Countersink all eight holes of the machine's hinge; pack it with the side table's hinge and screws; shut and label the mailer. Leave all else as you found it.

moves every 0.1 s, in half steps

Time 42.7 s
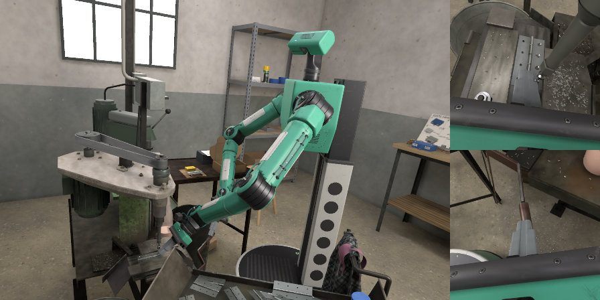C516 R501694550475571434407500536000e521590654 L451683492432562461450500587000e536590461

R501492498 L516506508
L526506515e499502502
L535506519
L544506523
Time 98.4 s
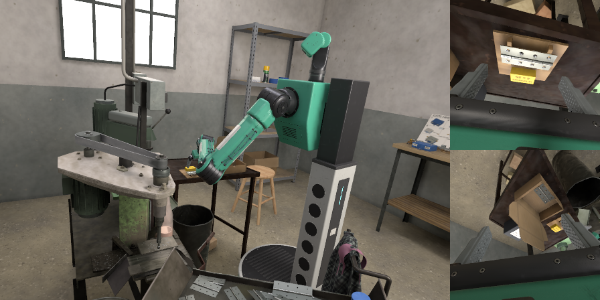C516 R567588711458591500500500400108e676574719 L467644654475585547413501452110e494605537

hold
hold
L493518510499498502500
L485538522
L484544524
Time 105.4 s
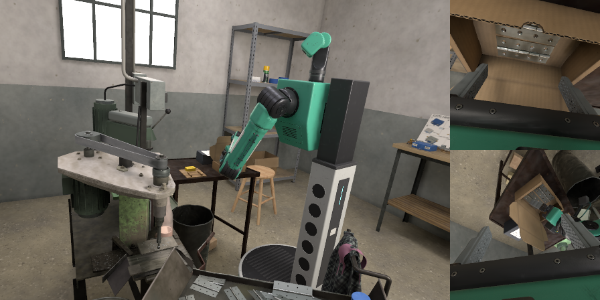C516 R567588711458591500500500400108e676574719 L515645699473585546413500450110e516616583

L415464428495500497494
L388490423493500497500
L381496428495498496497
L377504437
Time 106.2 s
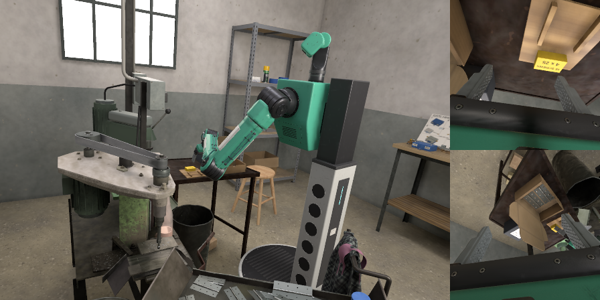C516 R567588711458591500500500400108e676574719 L467641673473586543415500447096e496609559

L426512478505496503500e478484481
L461504488504498502500
L485500495
hold
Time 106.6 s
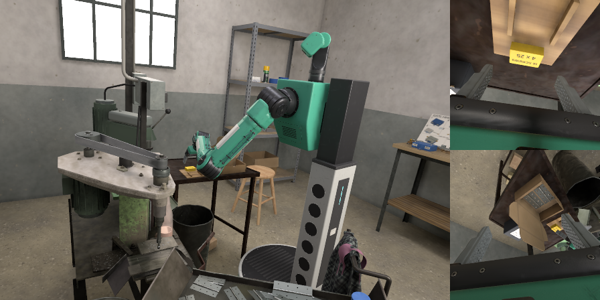C516 R567588711458591500500500400108e676574719 L457643670471585544416500446096e493607556

L503498499
hold
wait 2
L503498499
hold
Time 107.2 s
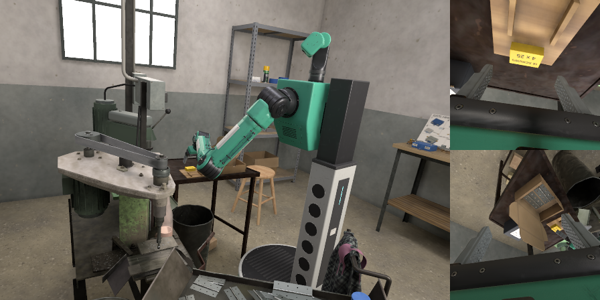C516 R567588711458591500500500400108e676574719 L457643670471585544416500445096e493607556

hold
hold
L494522508
L488544516500502500500
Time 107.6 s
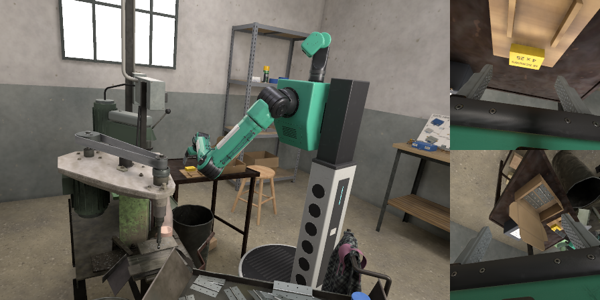C516 R567588711458591500500500400108e676574719 L457646672471585544416500446096e493607556

L487550518
L489544515
L492536512
L494526508
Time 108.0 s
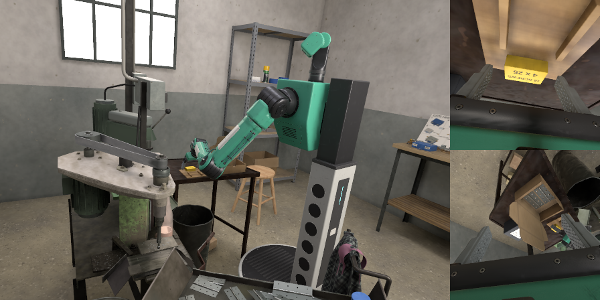C516 R567588711458591500500500400108e676574719 L454655675471585545416500446096e495608561

L498512504
hold
hold
L501498498500500500460
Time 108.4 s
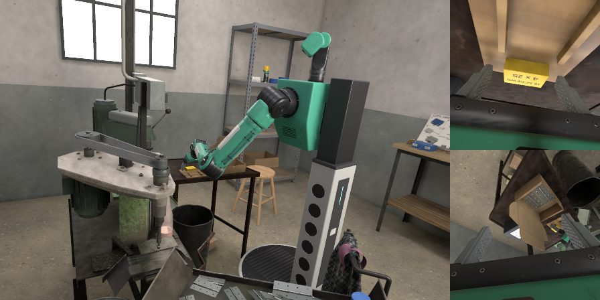C516 R567588711458591500500500400108e676574719 L454656675471585545416500446096e496608561

L501498498500500500460
L501498498500500500462
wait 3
L500498500500500500495
hold
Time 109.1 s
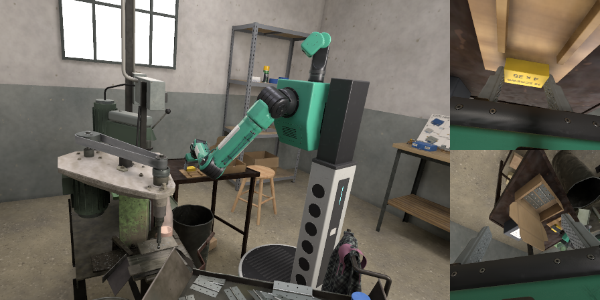C516 R567588711458591500500500400108e676574719 L454656675471585544416500446059e496608561

hold
hold
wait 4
R477504502500492500491 L504474497
R450510507500482500477 L510450494
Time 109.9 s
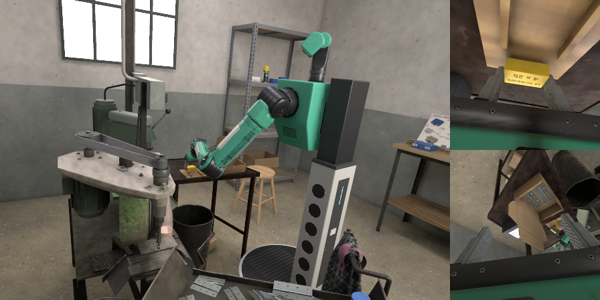C516 R566588712458591499502500400107e674575719 L454655675471585545416500446059e495608561

R429514509500476500500 L533440496500502500500
R423516508500474500485 L560442500500504500500
R421516509502474501500 L589444505498506499500
R421516511502474501486 L608450510
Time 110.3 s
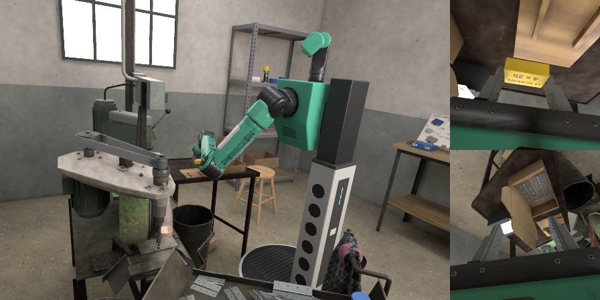C516 R548592714459591490523500403060e659577720 L468641676473585545414499449059e496609560

R421516511500474500500 L618464518498504499500
R421514511500472500487 L624478528498504499500
R422516510501474503500 L622492538e542520551
R429514510501476503493 L618502541498500499500e547518555
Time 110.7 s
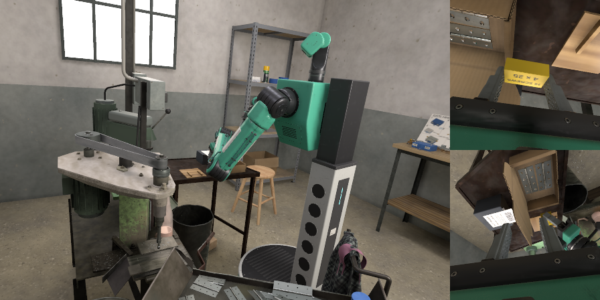C516 R533595716462591483539499408043e642576720 L491638681474586544413499450059e503613567

R440512509502480501500 L617504542499500497500
R457508506502486501500 L610504539499500497500
R477502502502492501500 L591502532
L565502522
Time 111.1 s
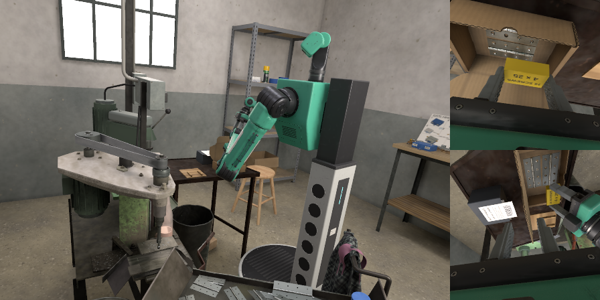C516 R523598718464591479550500413036e632574719 L514640691475586544413500450059e514617577

R501498498 L537500511
hold
L501498498
hold
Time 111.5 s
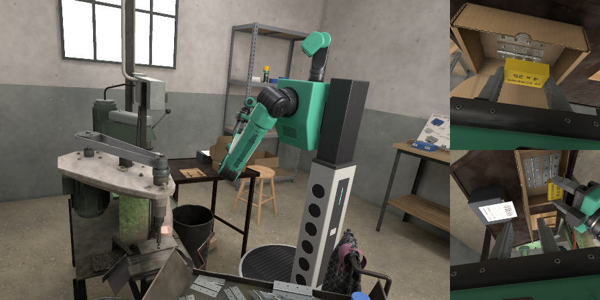C516 R523598718463591479550500413036e632574719 L517640691475586544413500450059e517617579

L500502500
L504516511502500501500
L507536523505500503500
L505552527
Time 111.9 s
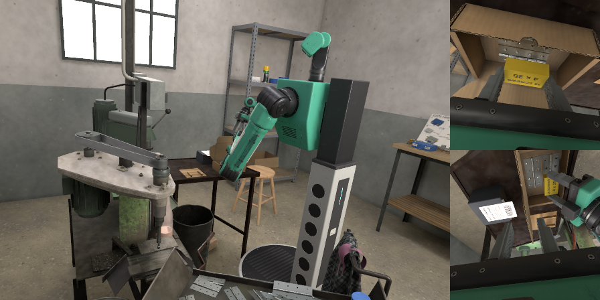C516 R523598718463591479550500413036e632574719 L518644694474586545413500450059e518618580

L499560521503500504500
L496552514
L497540507502500501500
L498528504
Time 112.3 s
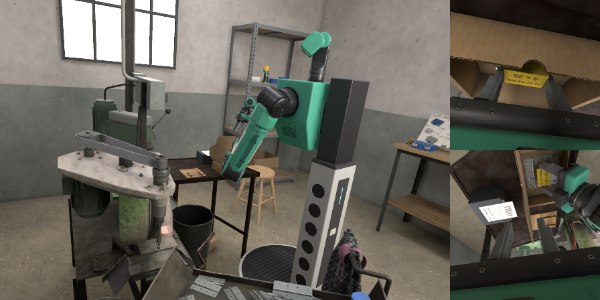C516 R523598718463591479550500413036e632574719 L517656698473585546413499450059e521618581

L497522501
L498512499
hold
hold
L500498500500500500500
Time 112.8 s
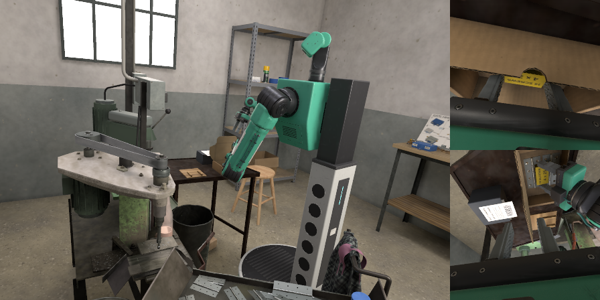C516 R523598718463591479550500413036e632574719 L517657698473584546413499450059e521619581

hold
hold
hold
hold
L499498497500500500536
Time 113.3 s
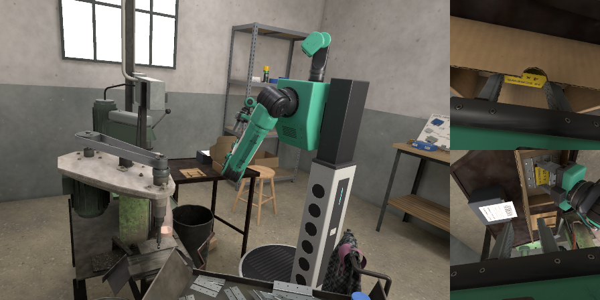C516 R523598718463591479550500413036e632574719 L517657699473584546413499450059e521619581

hold
L501498498
hold
hold
hold
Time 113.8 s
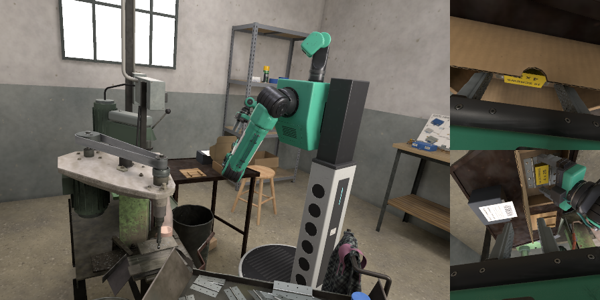C516 R523598718463591479550500413036e632574719 L517657698473585546413499450095e521619581

L501472494
L503444488500502500497
L502416486498506499500
L497402483496512500486
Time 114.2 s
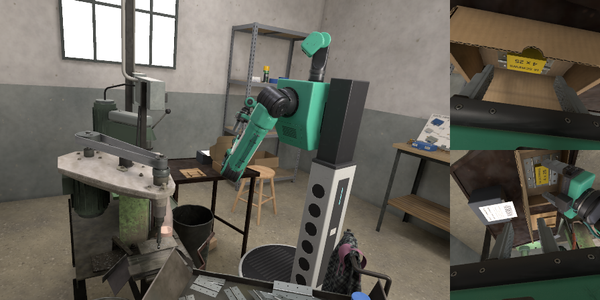C516 R523598718463591479550500413036e632574719 L517647697474585546412499452092e519618581

L481408480489532499500
L466422473483554499486
L456432470479566499500
L455436470477570498486
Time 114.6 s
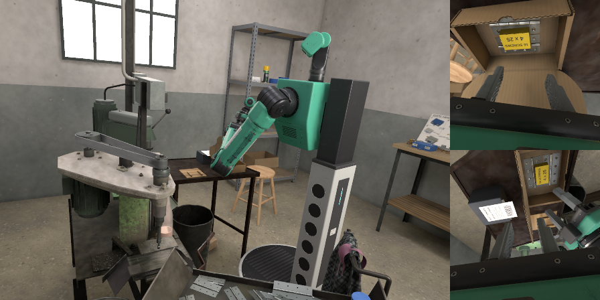C516 R523598718463591479550500413036e632574719 L512631692489590543402496483064e505611581

L454438471477572498500
L452442475479572499491
L448452488479572501500
L444460502483572503494
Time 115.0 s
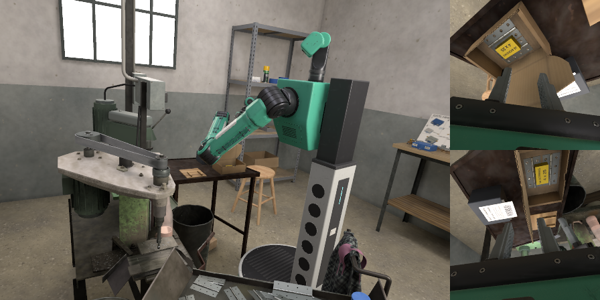C516 R523598718463591479550500413036e632574719 L501619687508596528406498535041e489597585

L442472515488570506500
L442480523490568506497
L449484524493560506500
L456486523495552506500
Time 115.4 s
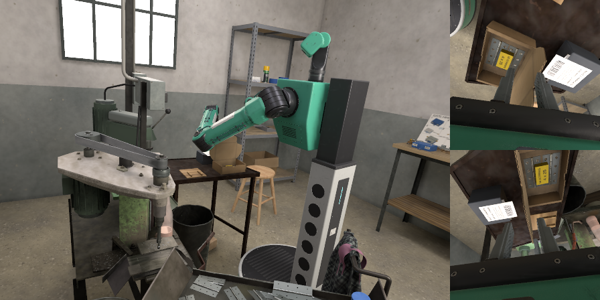C516 R523598718463591479550500413036e632574719 L489615692516598514433500575032e482584594

L468492516497538505500
L477492511498526504500
L487494505499514502500
L496496500499504502497
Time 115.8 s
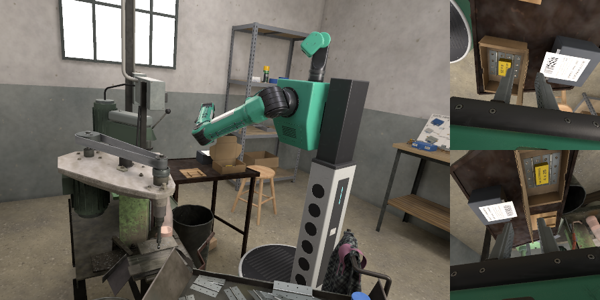C516 R523598718463591479550500413036e632574719 L483613694516598508451501587032e480579599

L501498498500500500497
hold
hold
hold
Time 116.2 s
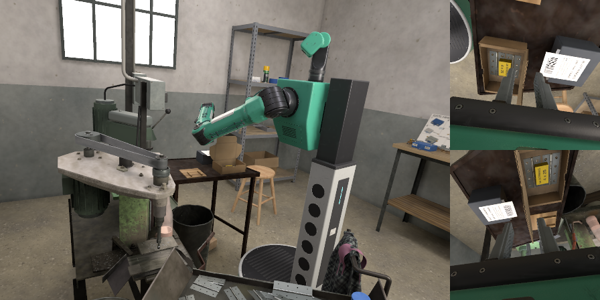C516 R523598718463591479550500413036e632574719 L483613694516598508451501587029e480579599

R492520494 L500512500501500503500
R484542488 L497524501501498503500
R479556483 L501536503
R478554485 L505540503
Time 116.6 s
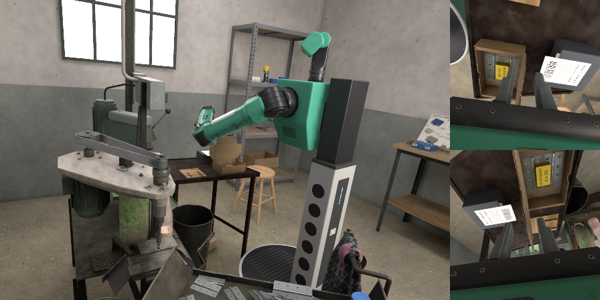C516 R519606716464591479550500413036e630577717 L483619695515599508450500587029e481580599

R483542490 L508536502
R489530490 L506526501
R495512496 L504512500502500501500
R499504497500500500464 L503506499502500501471
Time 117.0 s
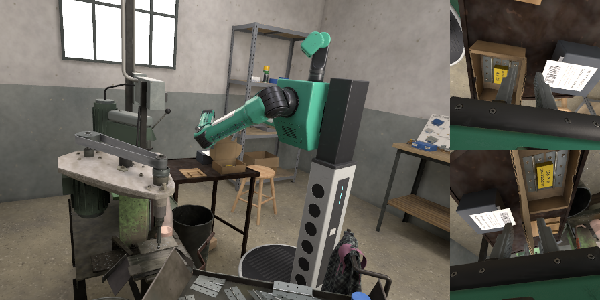C516 R517612715464591479550500413036e628580715 L484624695515599509450499587029e483582599

hold
hold
hold
R502498501504500502500
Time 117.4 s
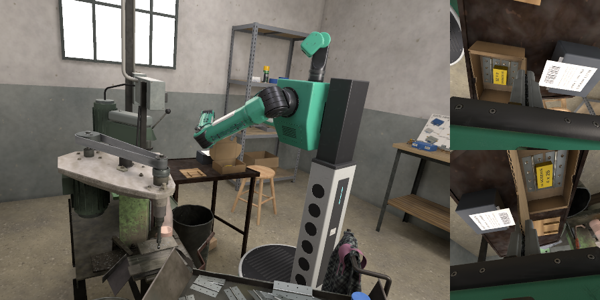C516 R517612714464591479550500414002e628580715 L484624696514599509450499586002e483583599

R503498499517500510500
R504500497534502521500
R506504496558502532500
R506506496575502542500
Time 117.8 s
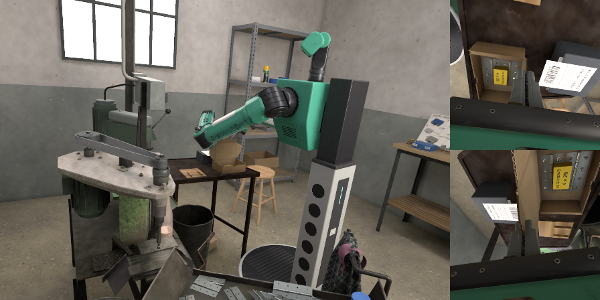C516 R517612714451587499549526417002e636583715 L484624696514599509450499586002e483583599

R506508496580502545500e568534488
R504508497578502541500
R501508498572502539500
R501508498571502538500
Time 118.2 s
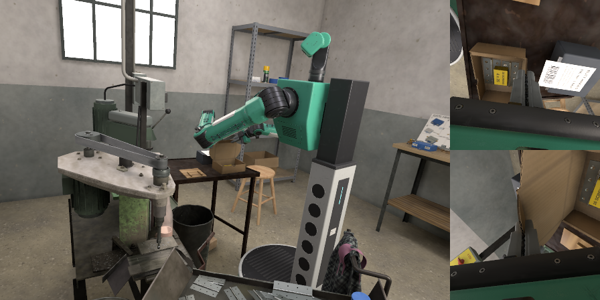C516 R518613712425551543528583451002e649592710 L484624696514599509449499586002e483583599

R501508498567502536500
R499506497554502530500
R499502497539502521500
R498500499512504503500
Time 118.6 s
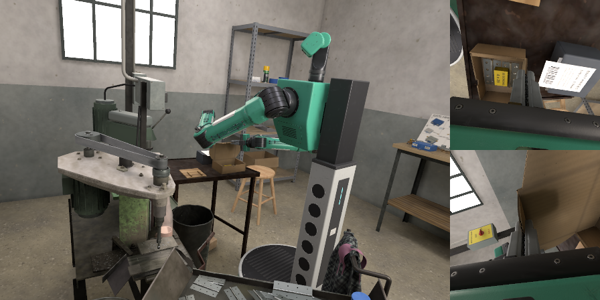C516 R519614712418520554511597480002e655603699 L484625696513599509449499586002e483583599

R499496502484504488500
R497494505460504477500
R498494508446504470500e463442555
R498492508441504465500
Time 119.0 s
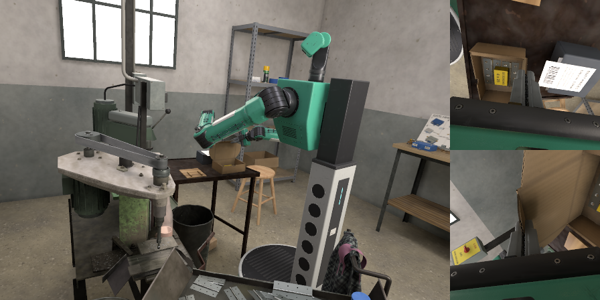C516 R518614712423544546525587458002e651596706 L484624696514599510449499586002e483583599

R499494506449504471500
R500496504463506480528
R502498501478506490500
R500498500493504497500
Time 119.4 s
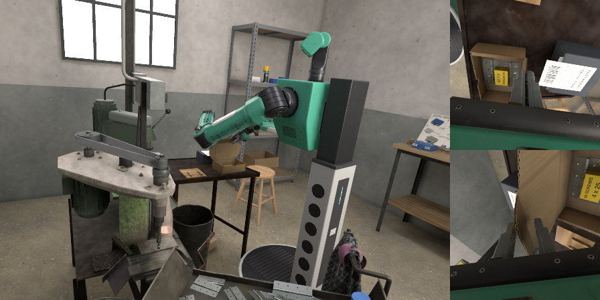C516 R518613713433567531537567436029e646588713 L484624696515598509450499586002e483583599

hold
R502496496
R510490494
R518482491
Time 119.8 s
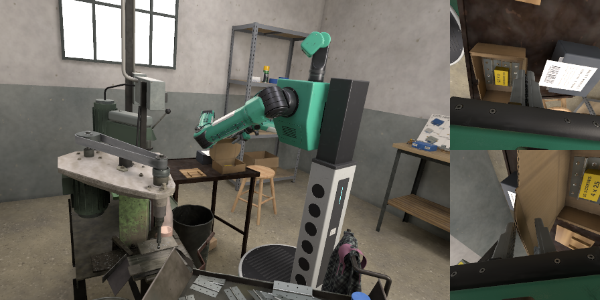C516 R519612712433568531537567435030e646588713 L484624695515598509450499587002e483583598

R532468484
R545456484
R556450509
R557452538
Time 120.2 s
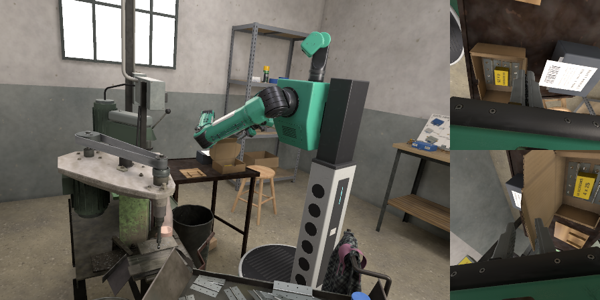C516 R529603713433567532537567435030e653585715 L484624695515598509450499587002e483583598

R553464561497500496500
R543478567491502491500
R527502550478504476500
R512522526467506462500
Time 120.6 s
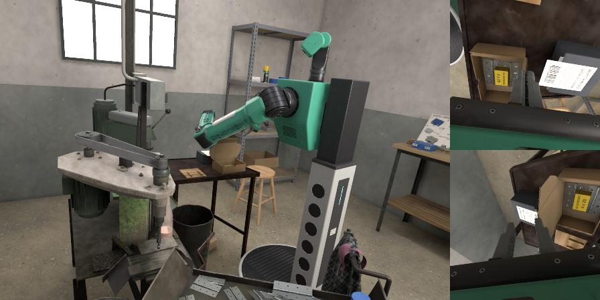C516 R536601724442578525543555428030e660577720 L484624696514599509450499587002e483583598

R504528511462508455500
R503530504460508454500
R504528502463508458500
R504522502467508462500
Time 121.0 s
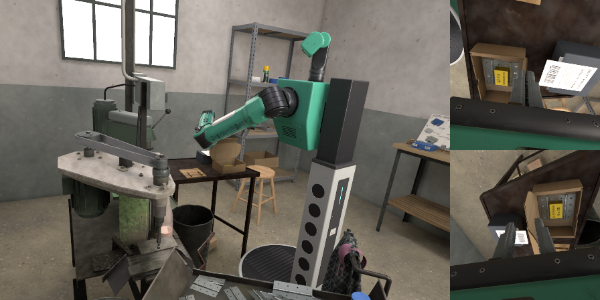C516 R537608726471596502550517415030e646572722 L484624696515598509450499587002e483583599

R504516500473506469500
R504510500482504478500
R503504499491502487500
hold
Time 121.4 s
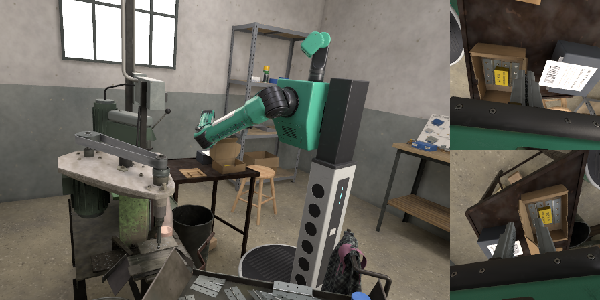C516 R537610726485598491550500413030e637571722 L484624696515598509450499587002e483583598

hold
hold
R495518506500494500500
R488536512500490500500
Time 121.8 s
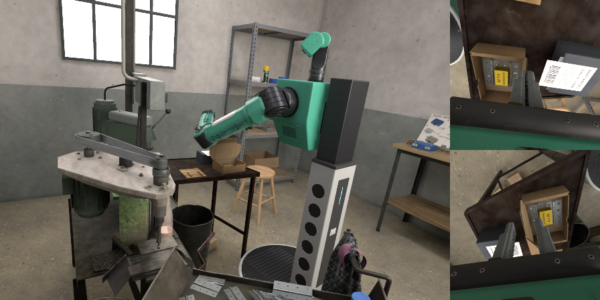C516 R536613727486599491552499415030e637571722 L484624695515598509450499587002e483583598

R488546507
R492542498
R496536494
R498524495
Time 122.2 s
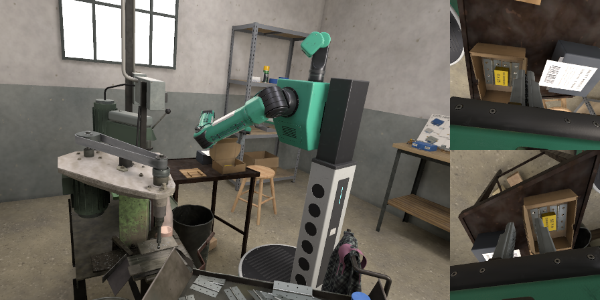C516 R534622727486599490553499415030e635574720 L484624695515598509450499587002e483583598

R499514497
R499506497502500501470
hold
hold
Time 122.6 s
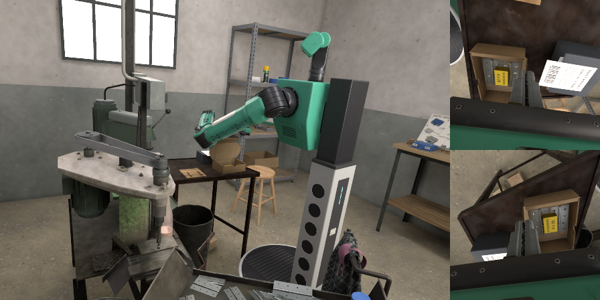C516 R534623727486599491553500416002e634575719 L484624695515598509450499587002e483583598

hold
L502498496500498500500
R504498497500512500500 L505498494500484500500
R505498494500526500500 L507498490500464500500
R507498486500548500500 L511498485500444500500
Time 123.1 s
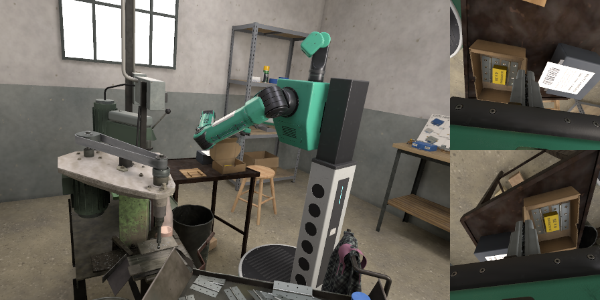C516 R534623726485599492546500411002e635576719 L485625695513598511439499580002e483584597

R508500479500566500500e510516494 L514498485500430500500
R506500474500584500500 L520498485498416499500
R501500470500594500500 L525498485498404499500
R498500466502600501500 L530500488503400499500
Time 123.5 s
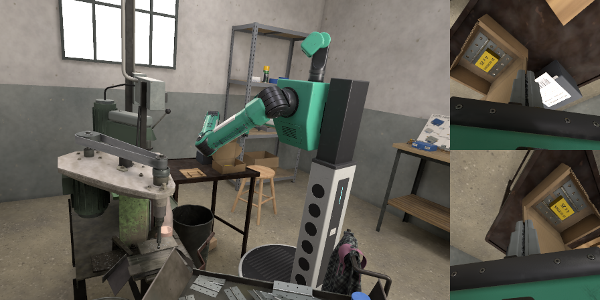C516 R535623722482598502490501401002e637580717 L489625692505598517405499532002e487592592

R496502463506598505500 L532500489508402502500
R497506461510596511500 L535502488514404502500
R497508459514588518500 L536506486521412503500
R502512459519574525500 L535510481529426505500
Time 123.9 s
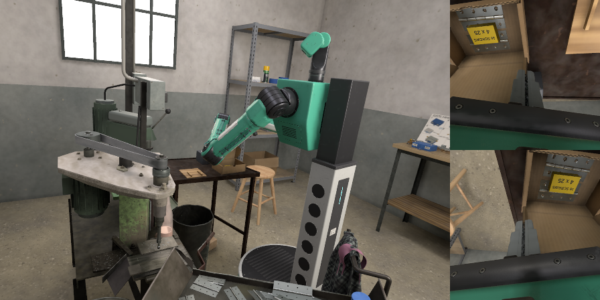C516 R534624714482596521429502430002e635590710 L496626690487596525406497465002e496602588

R506518461524558529500 L533514478536440508500
R512524461532538531500 L529520472542458513500
R518530462540522532500 L524524467547476518500
R523536465544510532500e551536471 L521528466548490525500
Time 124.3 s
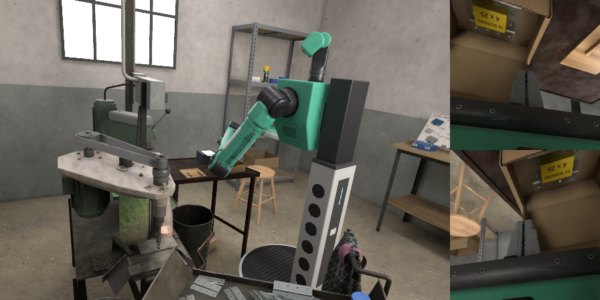C516 R536628706472584547411496455002e640600702 L502630684468583545422504437002e506613573

R524540467547504531500e551532471 L519532465548496529500
R522542473548500529500e546530469 L515534469548498529500
R519542478546500529500e538530467 L512536475546498529500
R517536484540502523500e525524470 L509532480540500523500
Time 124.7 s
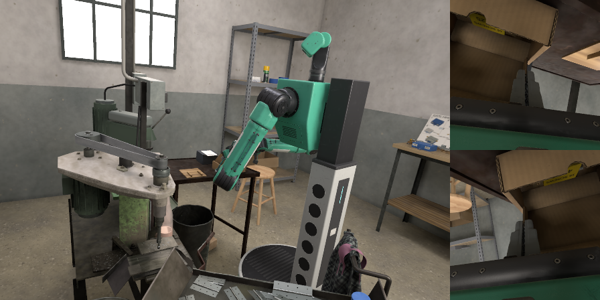C516 R539635700456556571412491453002e650606696 L506637679452555569421508439002e514619551

R514532489531502519500 L508528484531500519500
R509522495521500512500 L502516490521500512500
R507514499513500506500 L501510494512498508522
R504506500 L499504497
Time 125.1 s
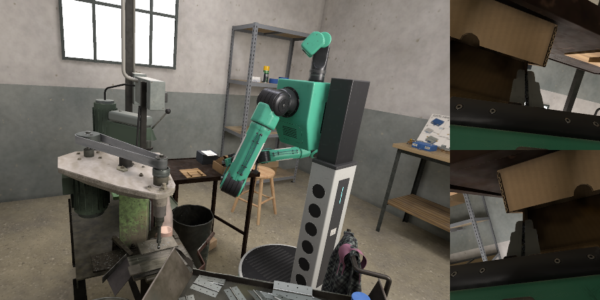C516 R541640698452539579413490452002e652608692 L507642677447537576420510441012e521621543

hold
R501500498502500501500
L503496495
L518486471500502500500e493494477
